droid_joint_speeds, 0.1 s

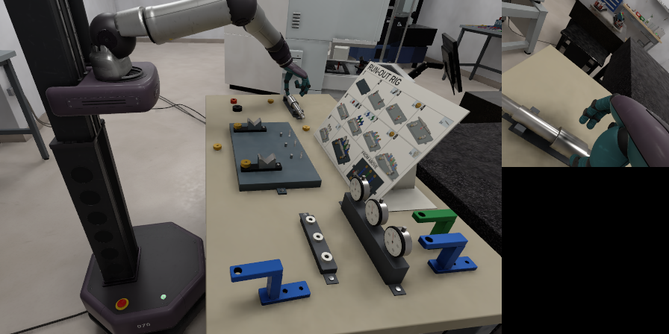R joints 7 76 59 72 75 -53 -100, 693 224 931, 0 0 -100, 100 -7 0, 46, tips 14 16 124, 24 77 125, 6 77 126, -10 40 66, -21 39 60. Torso joints 772. Base. Camera 235 -910 1331, 20 81 -55, 98 -21 4

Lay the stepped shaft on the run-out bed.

[-0.04, 0.14, -0.09, -0.04, -0.13, 0.09, 0.12, 0.52, 0.000, 0.000, 0.000, 0.000, 0.000, 0.000, 0.000, 0.000, 0.000, 0.000, 0.000, 0.000, 0.000, 0.000, 0.000, 0.000, 0.000, 0.000, 0.00]
